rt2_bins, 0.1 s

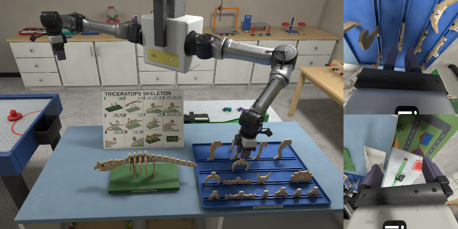R 463 -388 420, 0 0 -100, -40 -91 0, 94. L 300 588 119, 0 0 -100, 80 60 0, 24. Base. Camera 1126 765 813, -70 -47 -53, -56 83 0

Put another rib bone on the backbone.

0 128 128 128 128 128 128 0 128 128 124 128 128 128 188 128 128 128
